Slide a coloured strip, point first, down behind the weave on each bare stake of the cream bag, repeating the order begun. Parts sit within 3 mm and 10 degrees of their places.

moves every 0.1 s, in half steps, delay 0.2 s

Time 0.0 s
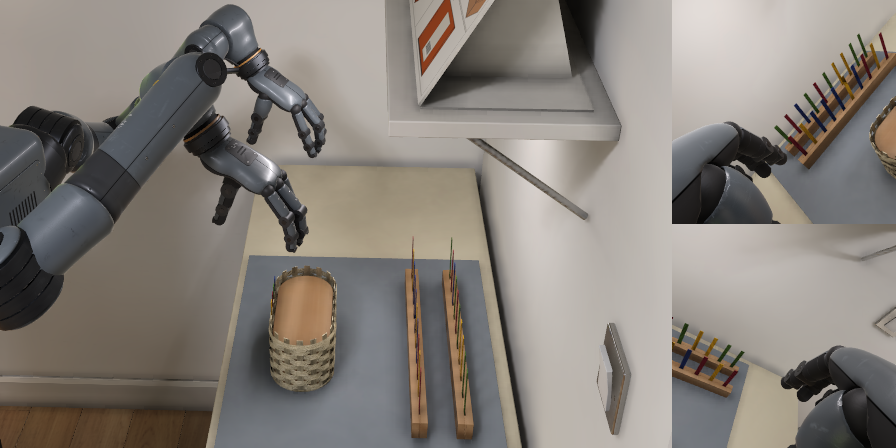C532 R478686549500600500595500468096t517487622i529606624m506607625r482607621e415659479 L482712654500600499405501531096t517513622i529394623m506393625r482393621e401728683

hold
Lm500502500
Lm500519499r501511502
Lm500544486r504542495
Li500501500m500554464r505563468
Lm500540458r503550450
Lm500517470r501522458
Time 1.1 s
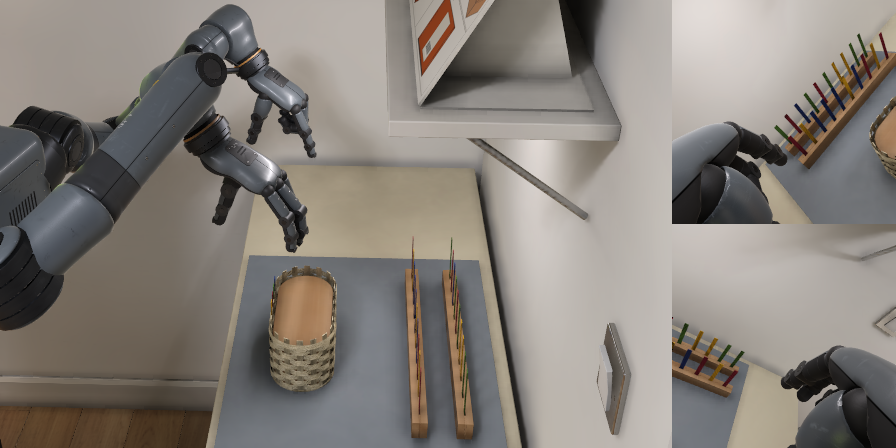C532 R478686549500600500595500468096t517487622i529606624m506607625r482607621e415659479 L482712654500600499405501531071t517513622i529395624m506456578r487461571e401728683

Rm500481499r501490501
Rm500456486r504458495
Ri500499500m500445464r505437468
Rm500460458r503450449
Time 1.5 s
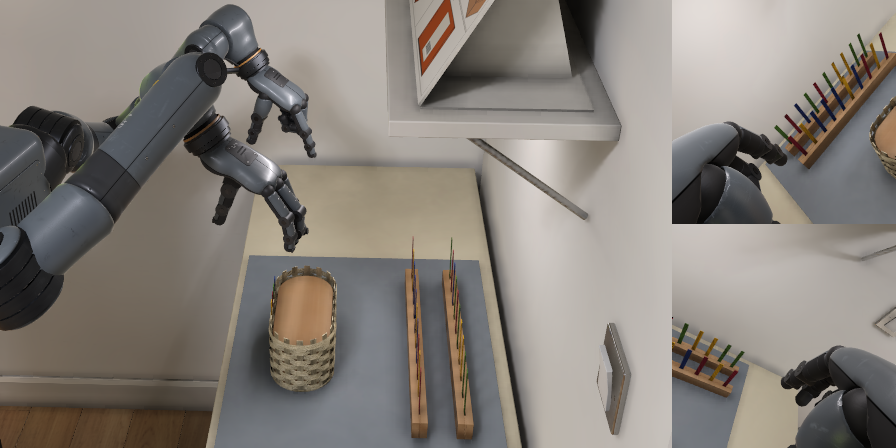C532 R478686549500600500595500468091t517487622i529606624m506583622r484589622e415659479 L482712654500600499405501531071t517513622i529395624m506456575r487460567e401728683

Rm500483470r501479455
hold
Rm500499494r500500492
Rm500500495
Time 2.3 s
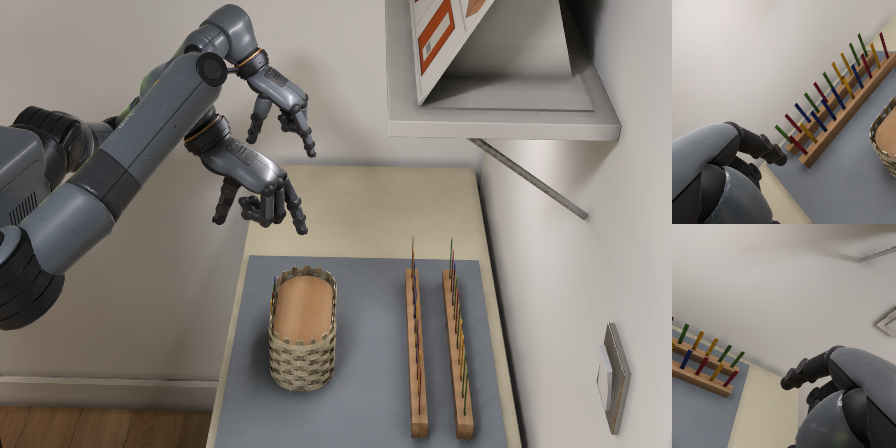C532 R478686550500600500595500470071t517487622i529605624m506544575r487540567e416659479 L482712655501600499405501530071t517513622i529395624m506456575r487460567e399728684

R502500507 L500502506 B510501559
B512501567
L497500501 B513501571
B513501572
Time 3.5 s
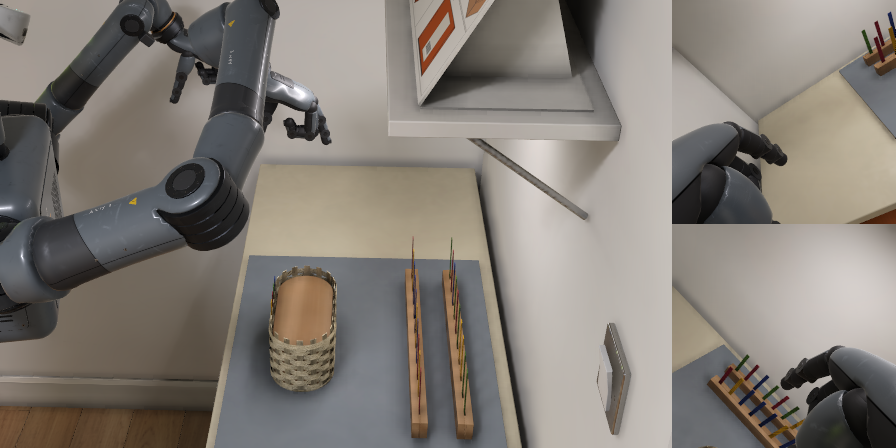C532 R487686609500600500599500516071t517487622i529605624m506544575r487540567e464659517 L442712704501600499401501483071t517513622i529395624m506456575r487460567e356728691

hold
hold
hold
hold
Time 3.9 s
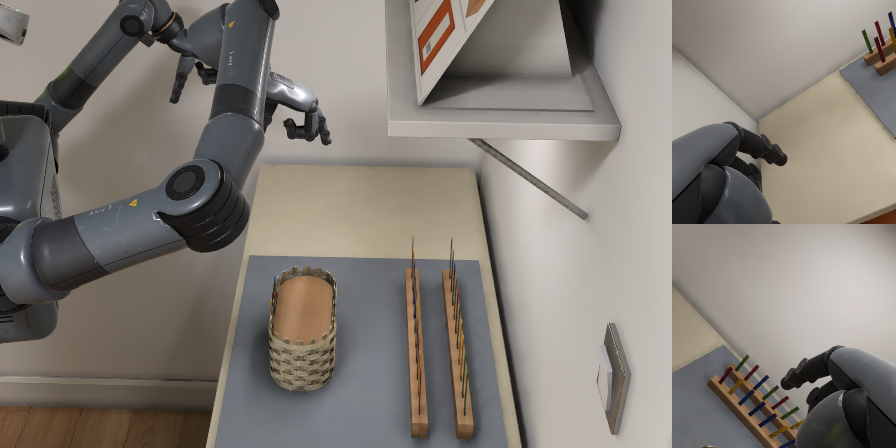C532 R487686608500600500599500516071t517487622i529605624m506544575r487540567e464659517 L443712703501600500401501484071t517513622i529395624m506456575r487460567e357728691

hold
R520508486500504500500t500504501i499491501 Lt500496501i499509501
R542520470500508500500t500510502i499485502 Lt500490502i499515502
R568532452503522499500t500510501i499485501 Lt500490501i499515501
R586538437503538497500t500512500i499487500 Lt500488500i499513500
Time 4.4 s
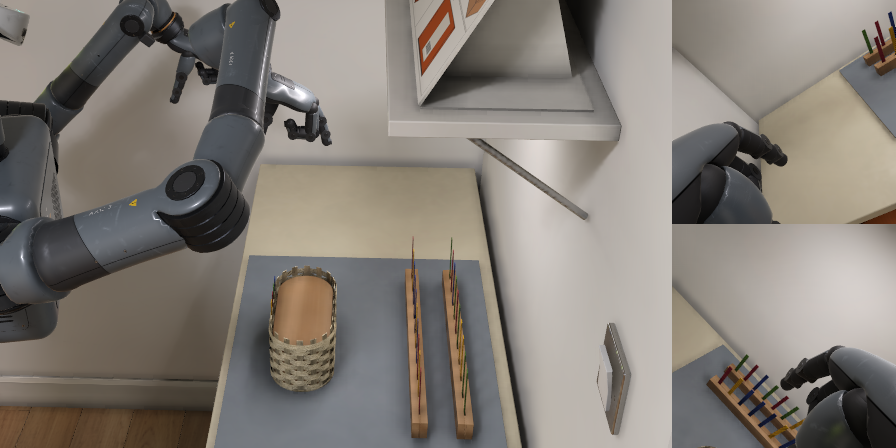C532 R490688606500600500599500514065t517490623i528599625m506544575r487540567e464661514 L443712703501600500401501484065t517510623i528401625m506456575r487460567e357728691

R593544429504546495500t500512500i499489500 Lt500488500i499511500
R592546431502548494500t500513500i499489500 Lt500487500i499512500
R594552433502550494500t500514500i499488500 Lt500486500i499512500
R590558438502550494500t500511500i499488500 Lt500489500i499512500
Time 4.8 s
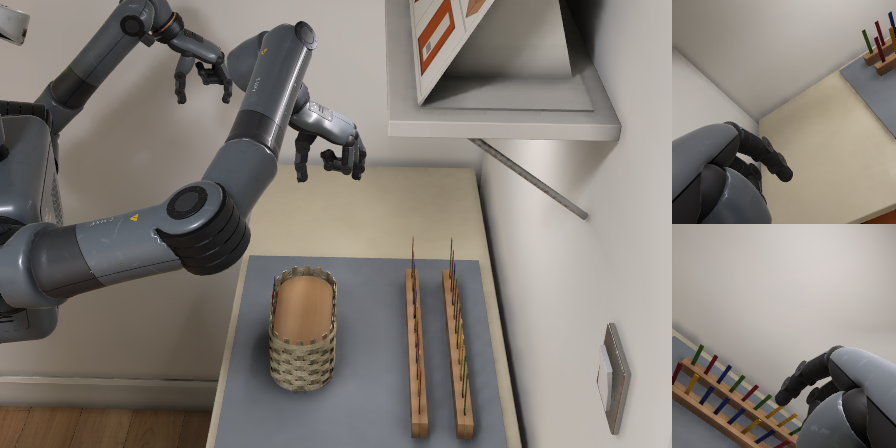C532 R508696593503600502599498486041t517505623i527582625m506544575r487540567e464665508 L443712703501600500401501484041t517495623i527418625m506456575r487460567e357728691

R582572442500550494500t500509500i499487500 Lt500491500i499513500
R571584449499548496500t500508500i499492500 Lt500492500i499508500
R553592464499540496500t500508500i500494500 Lt500492500i500506500
R534592476499530496500t500510500i500496500 Lt500490500i500503500
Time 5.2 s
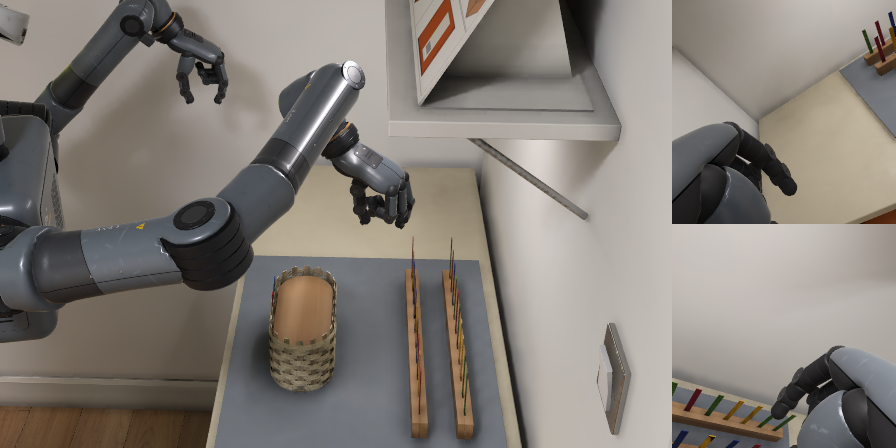C532 R527710579507600501587495451020t517519624i525566625m506544575r487540567e466671510 L443712703501600500401501484020t517481624i525434625m506456575r487460567e357728691

R517574487499516496500t500500499i500496499 Lt500499500i500504499
R506552496t500504499i499493498m500500498r500500498 Lt500496499i499507498m500500498r500500498
R500524500t500503500i500501500m500500499r500500499 Lt500497500i500500499m500501500r500500499
R498508499t500503501i500502501m500500501r500500501 Lt500496500i500498501r500500501
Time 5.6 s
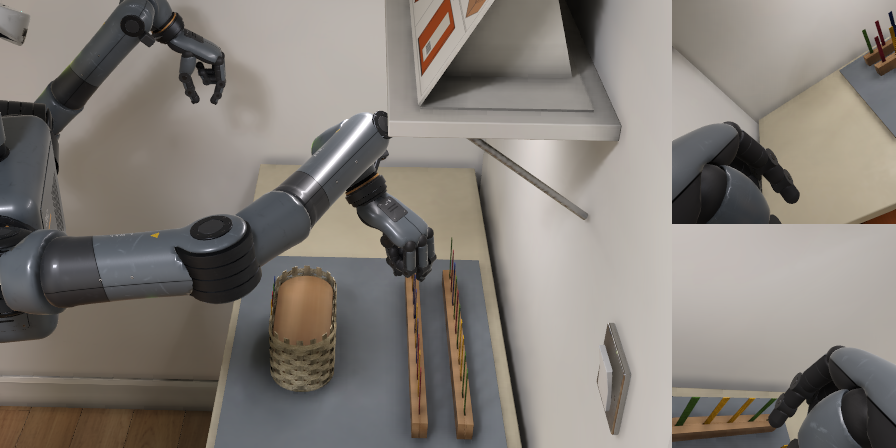C532 R534728575509600500576493435010t517526623i525560625m506544575r487540567e468677512 L443712703501600500401501484010t517474624i525439625m506456575r487460567e357728691

Rt500503501m500500501r500500501 Lt500501500i500497501m500500501r500500501
Rt500502499i500498499 Lt500497499i500503499m500500499
R502502501t500502500i500500499 Lt500498500i500499500m500499500
R508520501i500501500 Lt500496499i500502499m500500499
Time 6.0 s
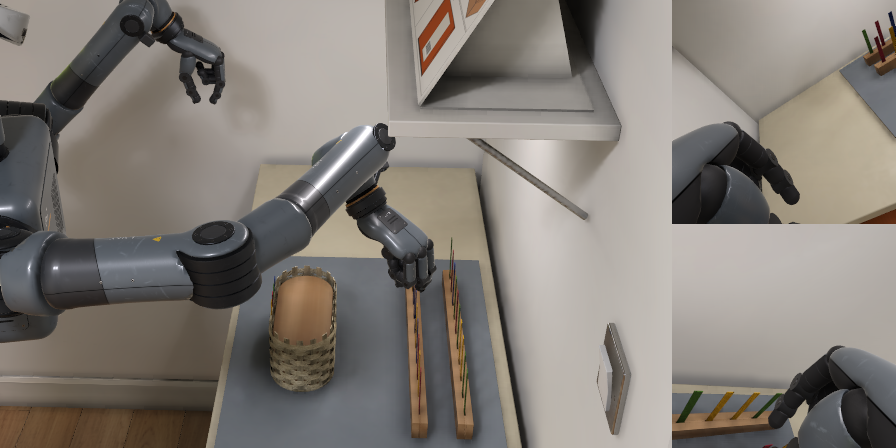C532 R534730574510600500576492436006t517530624i525561625m506544575r487540567e468678512 L443712703501600500401501484006t517471623i525440624m506456575r487460567e357728691

R517542500 Lt500494499i499505499m500500497r500500497
R517562500 Lt500492498i499509497
R515570499 Lm500500497r500500497
R509560499 Lt500504502i501493502m500500503r500500502
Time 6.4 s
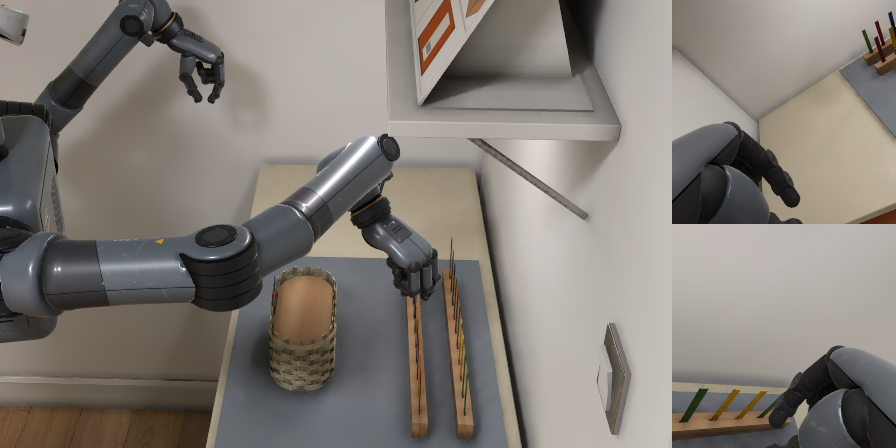C532 R537738574509600499576492436005t517531624i525562625m506544575r487540567e469682514 L443712703501600500401501484000t517464622i524445623m506456572r487460564e357728691

R501548498t500503500i500497500 Lr500500503
R498528499t500504499i500497499
R498514499t500508498i499493498m500500497r500500498
Rt500504500i500496500m500499500r500499500 Lt500501500
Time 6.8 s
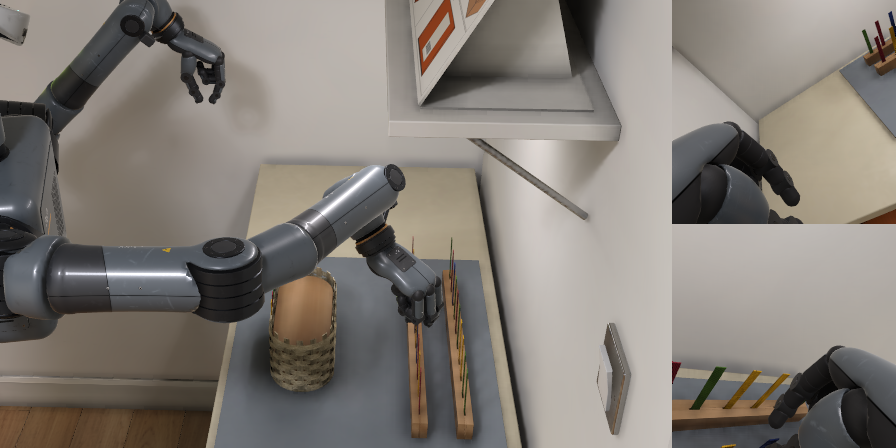C532 R538748574510600499576492436002t517533624i525559625m506544575r487540567e469686515 L443712703501600500401501484003t517468624i525439625m506456575r487460566e357728691

Ri500498501m500500501r500500501
Rt500501501i500498501r500500501
Rt500504500i500496500
Rt500505500i500495500
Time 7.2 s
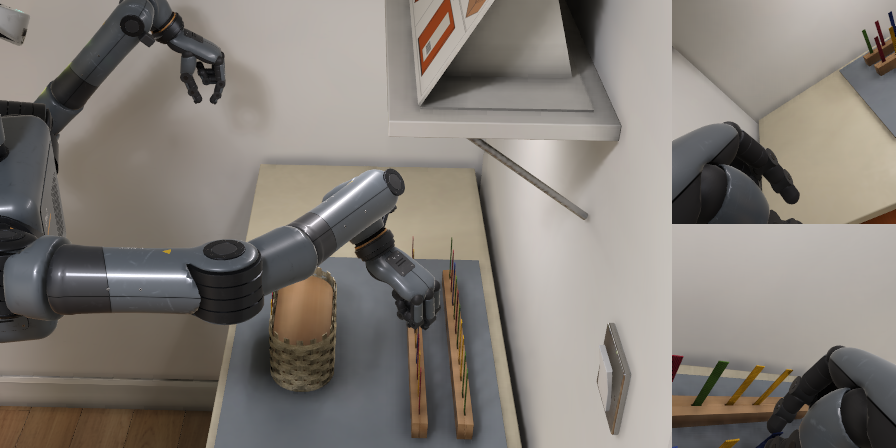C532 R538749574510600499576492436000t517537624i524556625m506544575r487540567e469686515 L443712703501600500401501484004t517468624i525439625m506456575r487460567e357728691

R500496500t500501499i500498499
R500472500t500504498i499495497m500500498r500500499
R500442500t501508497i499492496m500500497r500500497
R496408501t501510497i499491497m500500497e498468493
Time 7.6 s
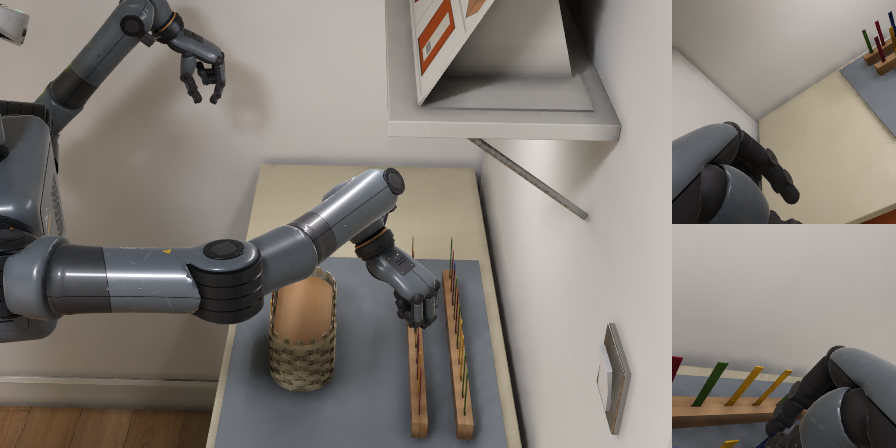C532 R538747574510600500576492436000t517539623i524552624m506544575r487540567e469685514 L443712703501600500401501484005t517468624i525439625m506456575r487460567e357728691

R489388500m500500497r500500497
R469384504m500500497r500500497
R443396505i499491496m500500497r500500497
R412424509t503509497m500500497r500500497
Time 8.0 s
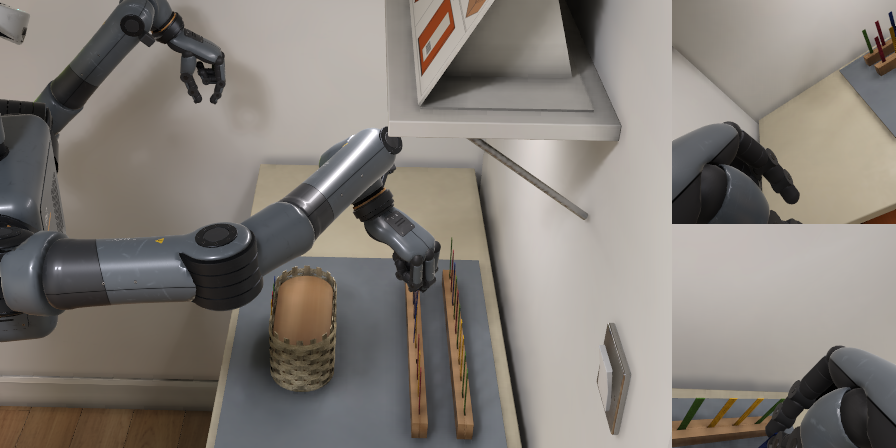C532 R535725575510600500576492436000t516541623i524551625m506544571r487540563e468676512 L443712703501600500401501484005t517468624i525439625m506456575r487460567e357728691

R390454512e484452479
R379482512m500500497r500501497e479436488
R373496512e472422494
R372502514499500504500m500500497r500501498e468418506
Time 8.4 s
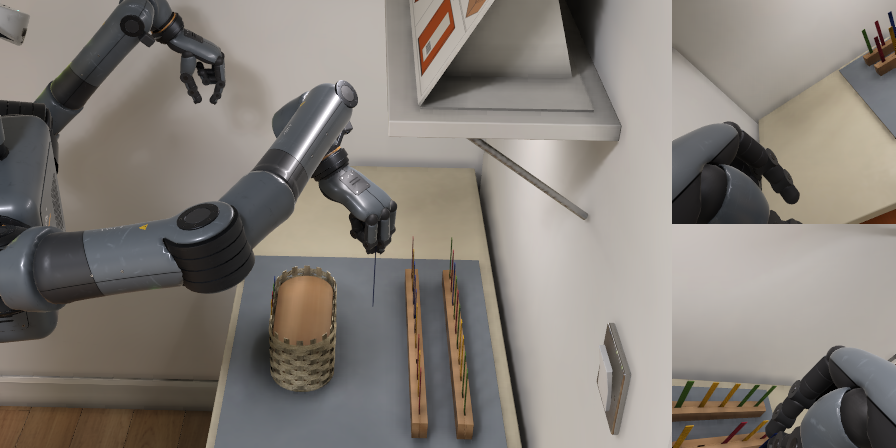C532 R513713577511599500576492436000t516541623i524551624m506544567r487540559e464665508 L443712703501600500401501484005t517468624i525439625m506456575r487460567e357728691

R373504512e467422516
R384506510e469434521
R399512509m500501499r500501499e477452524
R432522506e491480520
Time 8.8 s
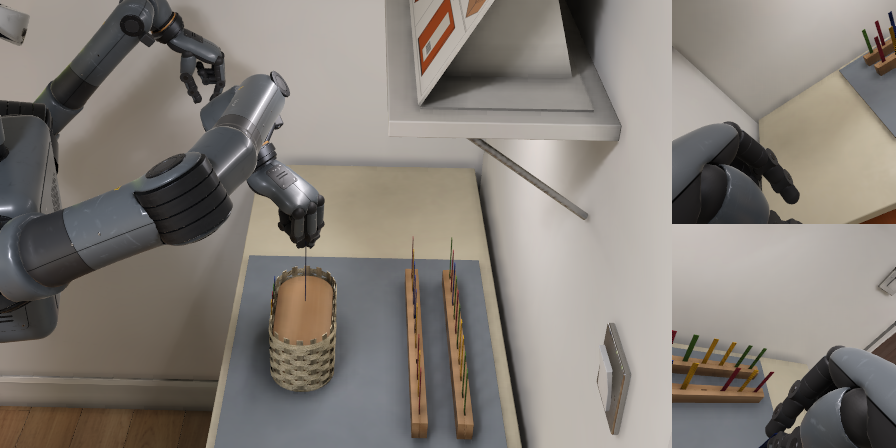C532 R487714580510599500577492436000t516541623i524551624m506544564r487541557e458649510 L443712703501600500401501484005t517468624i525439625m506456575r487460567e357728691

R463530504
R485522501
hold
hold
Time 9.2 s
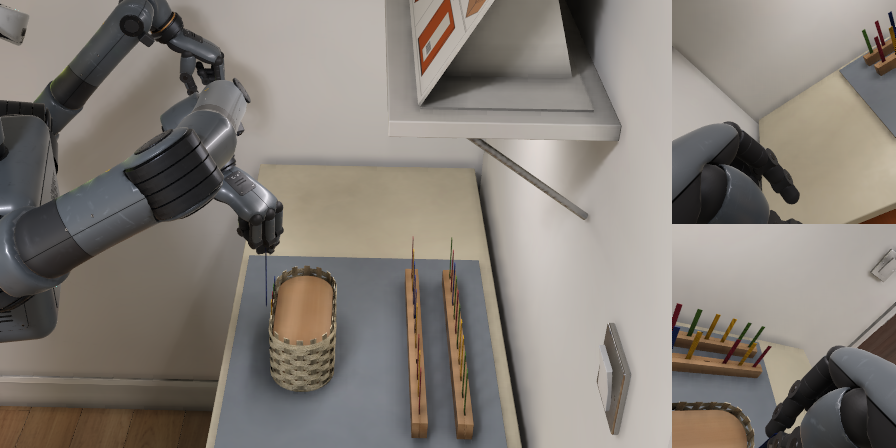C532 R477718581509600500576492436000t516541623i524551624m506545564r486542557e457647514 L443712703501600500401501484005t517468624i525439625m506456575r487460567e357728691

hold
R496510501501500496500
R493520502501500492500
R497520501
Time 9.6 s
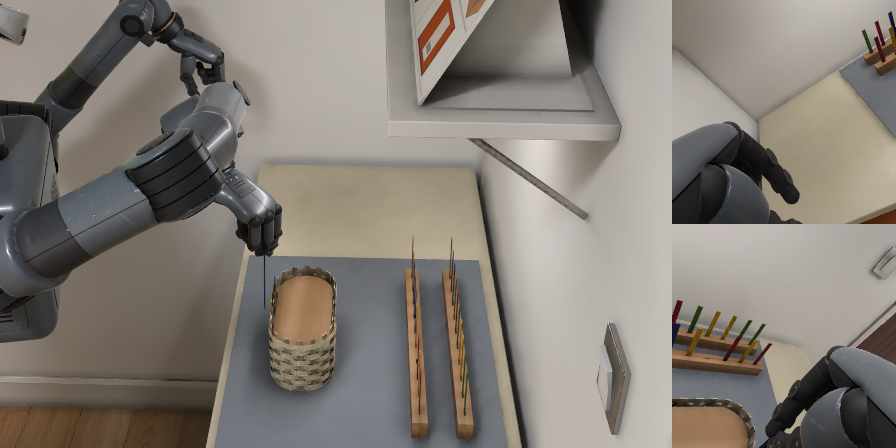C532 R476719581510599500576492436000t516541623i524551624m506545564r486542557e457647514 L443712703501600500401501484005t517468624i525439625m506456575r487460567e357728691

R502516501
R506514500
R507514498
R509514499t504509497r500501500
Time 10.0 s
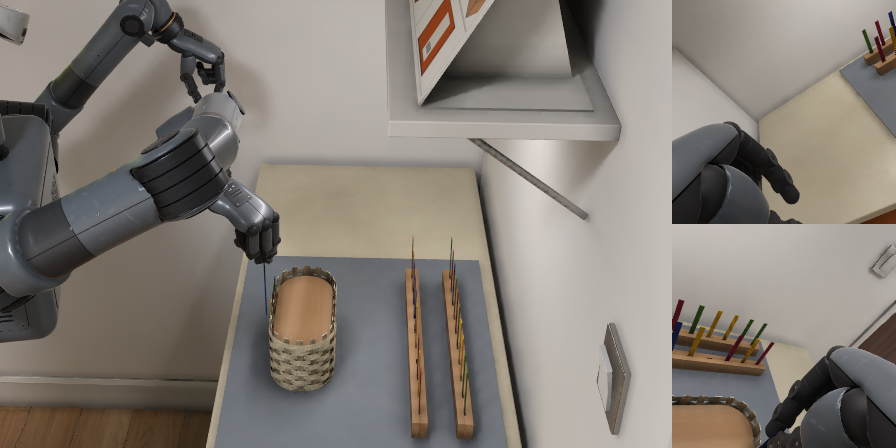C532 R476723581513599500576490436000t516541623i524551624m506545564r486542557e458648515 L443712703501600500401501484005t517468624i525439625m506456575r487460567e357728691

R506514500
R504516501
R500518500
hold
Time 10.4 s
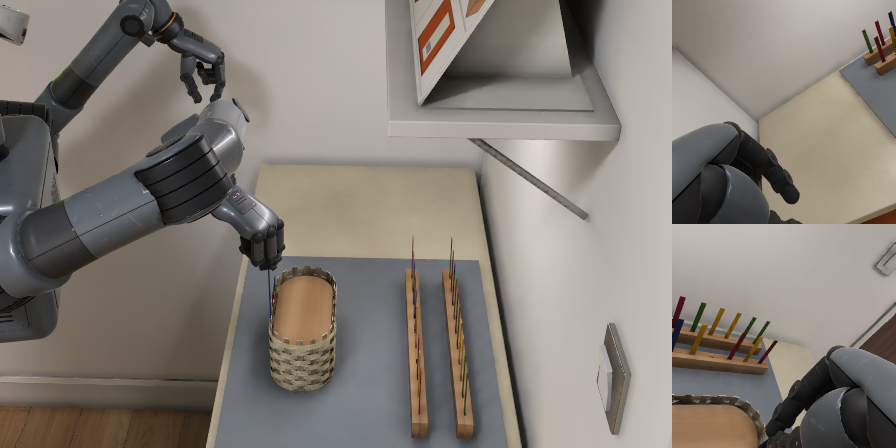C532 R478726581513599500576490436000t517541623i524551624m506545564r486543556e459650516 L443712703501600500401501484005t517468624i525439625m506456575r487460567e357728691

hold
R500500500
hold
R500504500
R501520498
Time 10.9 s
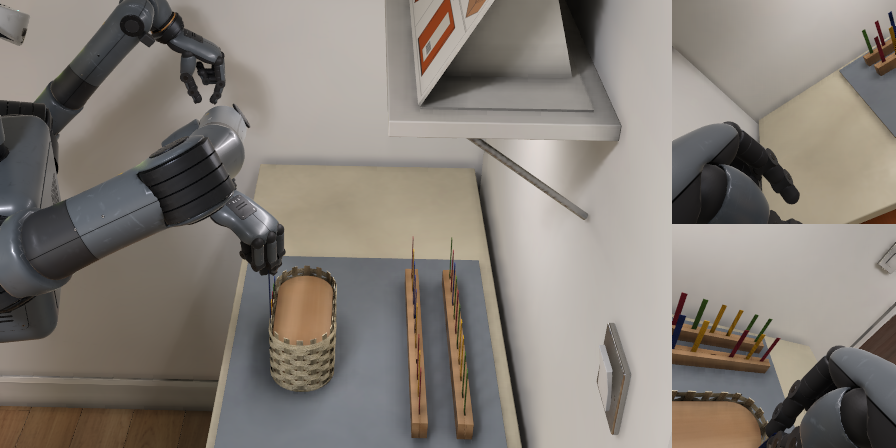C532 R478728581513599500576490436000t517541623i524551624m506545564r486543556e459651517 L443712703501600500401501484005t517468624i525439625m506456575r487460567e357728691

R499538496
R499558496
R501570498t503507498i499493497
R500568500t501502499i500498499
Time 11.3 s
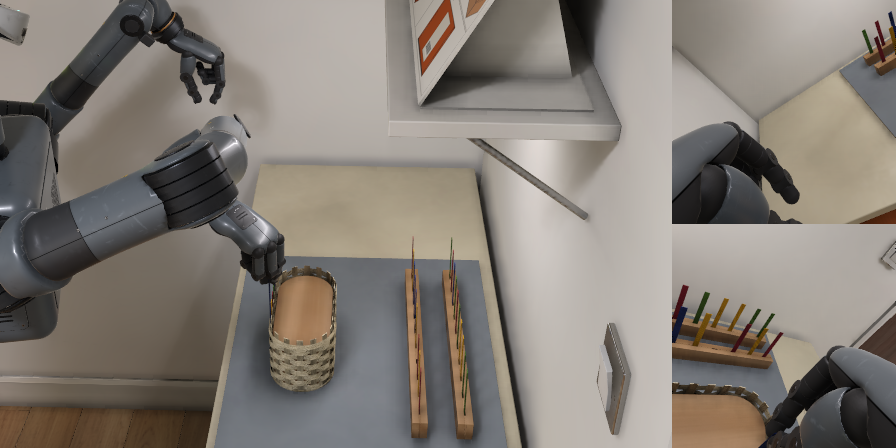C532 R478735581513599500576490436000t517541623i524551624m506545564r486543556e461654518 L443712703501600500401501484005t517468624i525439625m506456575r487460567e357728691

R500556500t500499500i500501500
R500538500t500499500i500501500
R498522499t500498500i500502500
R498508499t500498500i500502500
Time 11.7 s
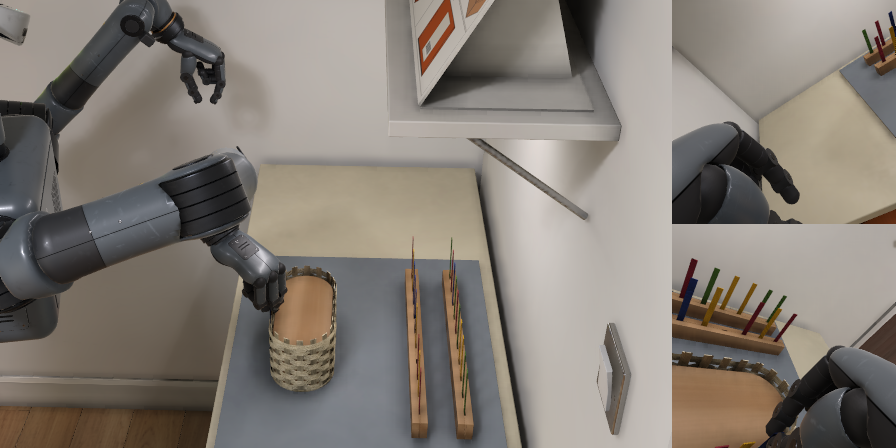C532 R478748581513599500576490436000t516539623i524553625m506545564r486543556e464660522 L443712703501600500401501484005t517468624i525439625m506456575r487460567e357728691

R500502500t501494500i501506500m500500502r500499502
Rt501494500i501507500m500499505r500499505
R500494500t500495500m500498507r500499505
R506468496m500499507r500499505
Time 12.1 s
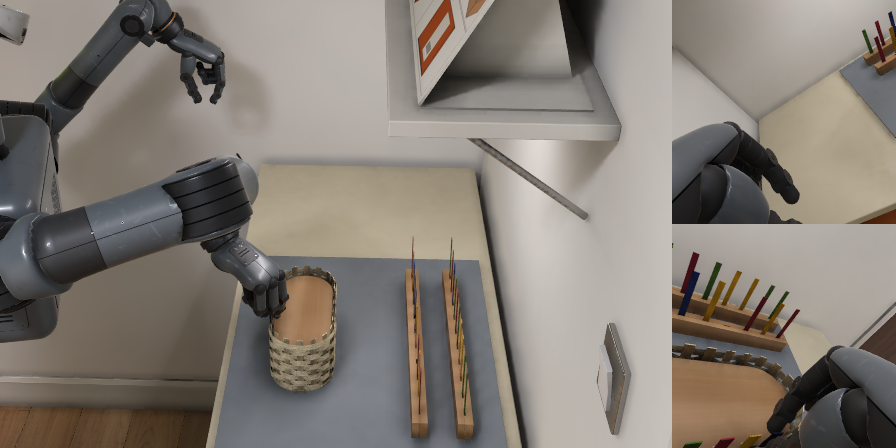C532 R478749581513599500576490436001t517534623i525558624m506545566r487542559e464661522 L443712703501600500401501484005t517468624i525439625m506456575r487460567e357728691

R520442490m500500506r500499505
R559444470r500499504
R599464448t500499501r500499503
R622484437499500502500
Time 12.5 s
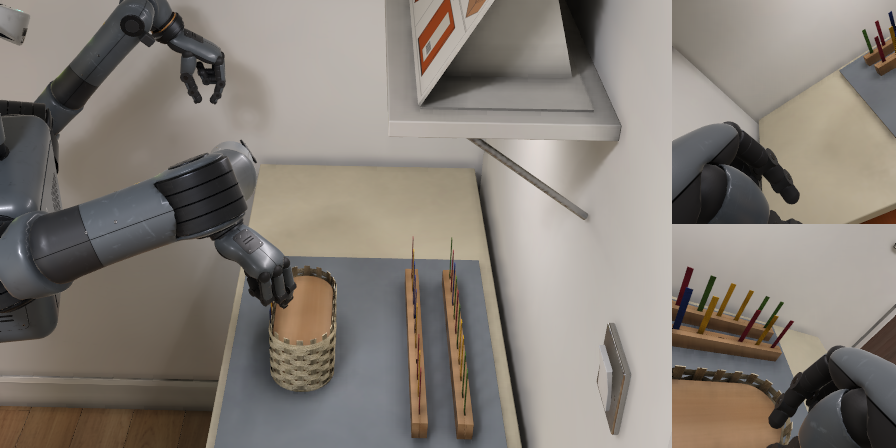C532 R484740578513599500576490436004t516532623i525561624m506544574r487541565e462656515 L443712703501600499401501484005t517468624i525439625m506456575r487460567e357728691

R630496433
R629500435499502502500e494510458
R625500436e496514469
R624500438500500500500e501520479
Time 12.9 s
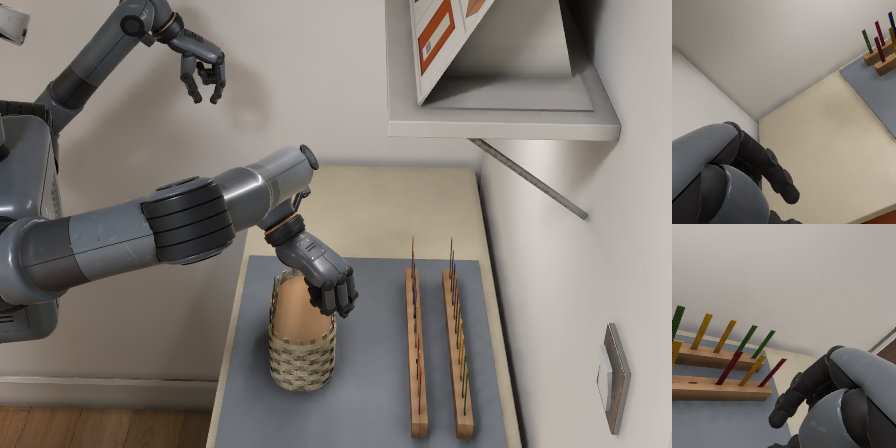C532 R511738564511599499576491435005t516531624i525561624m506544574r487540567e460658503 L443712703501600500401501484005t517468624i525439625m506456575r487460567e357728691

R626502437502500501500e507524487
R621502441502500501500
R609502445500500500500
R582502459
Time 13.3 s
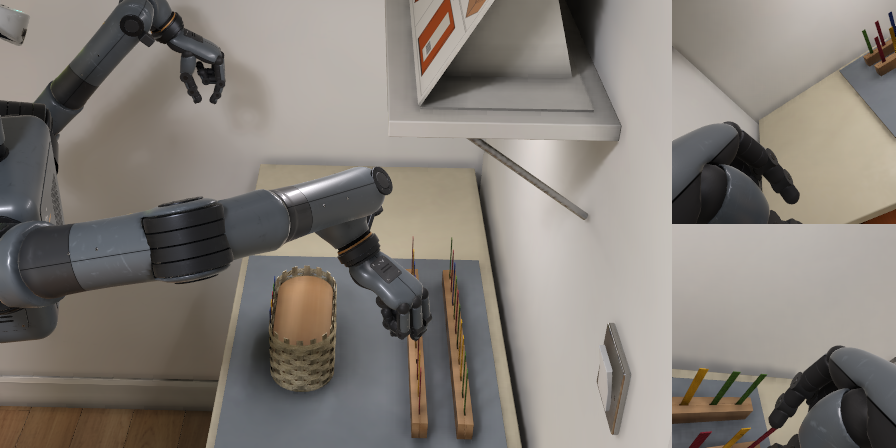C532 R537737550509600500576493435005t516531624i525561624m506544574r487540567e461663500 L443712703501600500401501484005t517468624i525439625m506456575r487460567e357728691

R555500475
R527500488
hold
hold
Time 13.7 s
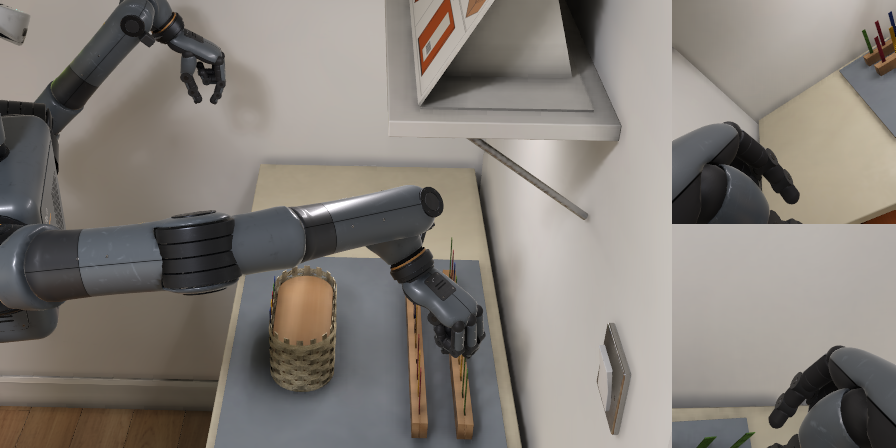C532 R550737544509600499576493435005t516531624i525561624m506544574r487540567e463667502 L443712703501600500401501484005t517468624i525439625m506456575r487460567e357728691

hold
R513522500
R523544500
R521552501
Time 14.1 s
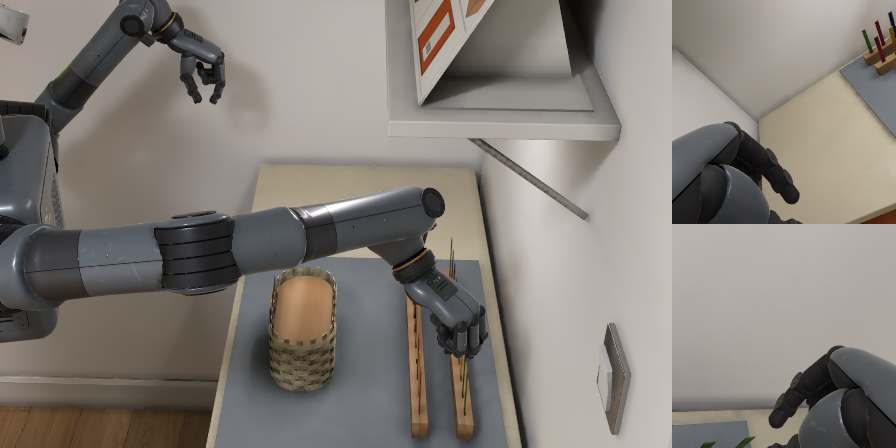C532 R551739544510600500576492435005t516531624i525561624m506544574r487540567e464668503 L443712703501600500401501484005t517468624i525439625m506456575r487460567e357728691

R510546501t500503500i500499501
R502528501t501504499i500499500
R500514500t501508498i500495498m500500498r500500498
Rt500505500i499495500m500500501r500500501
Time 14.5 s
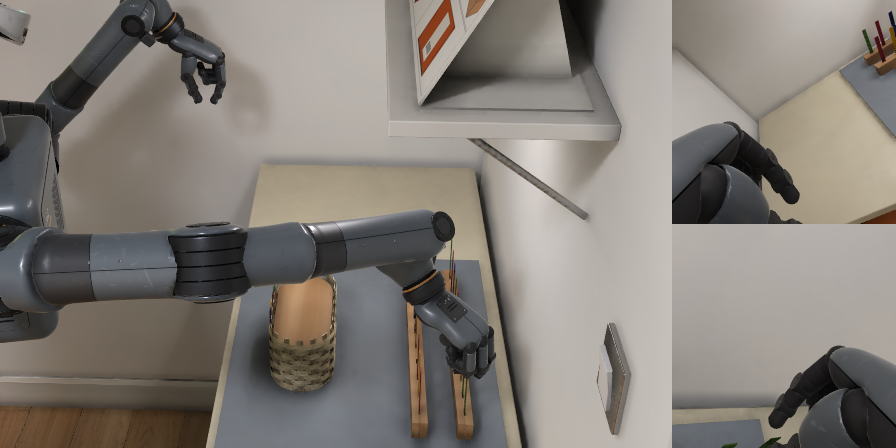C532 R554749544509600499576492435002t517533624i525561625m506544574r487540567e466673506 L443712703501600500401501484005t517468624i525439625m506456575r487460567e357728691

Ri500498501m500500501r500500501
Rt500502501i500498501r500500501
Rt500504500i500495500
Rt500504500i500494500
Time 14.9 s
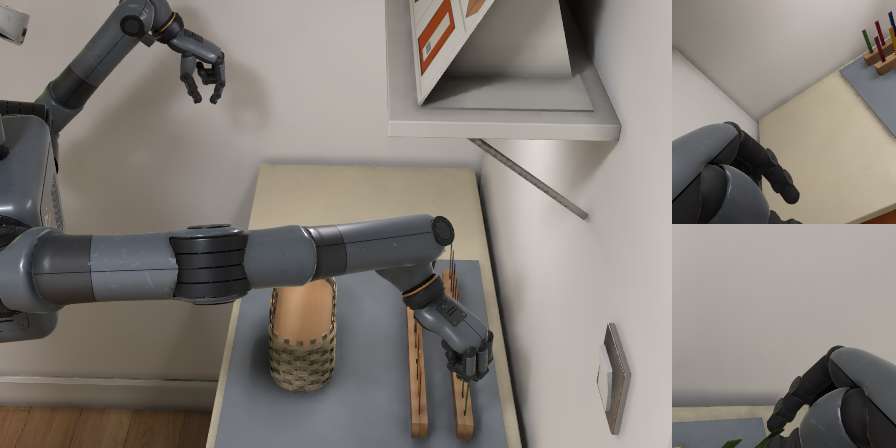C532 R554749544510600499576492435000t517538624i524557625m506544575r487540567e466673506 L443712703501600500401501484005t517468624i525439625m506456575r487460567e357728691

R498494499t500503499i500497499
R500468500t501506498i500494497m500500499r500500498
R500434500t501510496i499491495m500500497r500500497
R495398502t502512496r500500497
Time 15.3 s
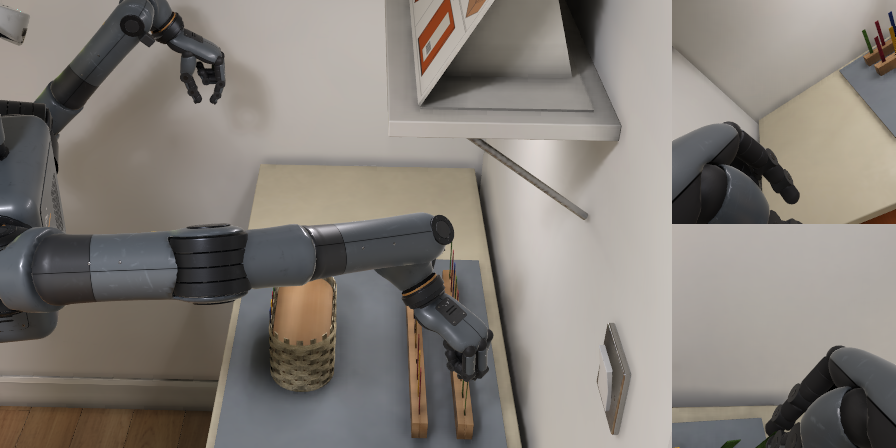C532 R554747544510600499576492435000t516540624i524551625m506544575r487540567e466672505 L443712703501600500401501484005t517468624i525439625m506456575r487460567e357728691

R483378505500498500500t502514496i499490496m500500497r500500497
R459380515500494500500t503512497i499489496m500500497r500500497
R431400528499490502500t503510497i499487495m500500497r500500497
R401434539499488502500
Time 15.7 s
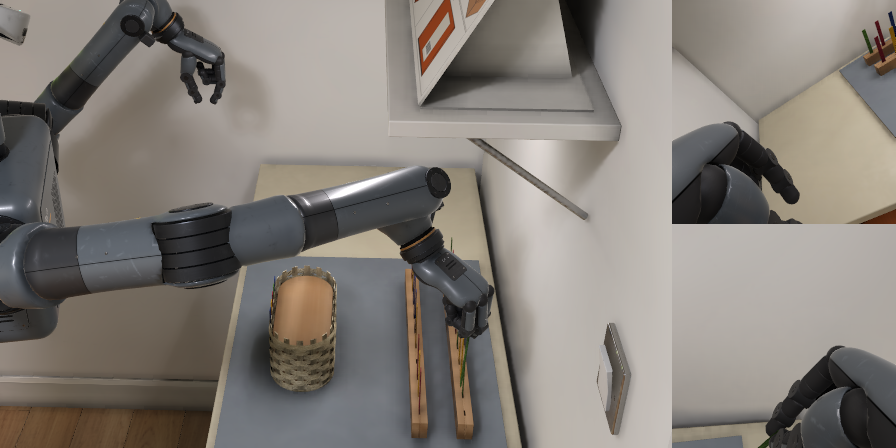C532 R550723545510599500577492437000t515544623i524553625m506544571r487540562e461661501 L443712703501600500401501484005t517468624i525439625m506456575r487460567e357728691

R382470545499488502500m500500497r500500497
R374490549500488500500e470466477
R374500551499490502500
R371502552499490502500t504511496m500500497r500501498
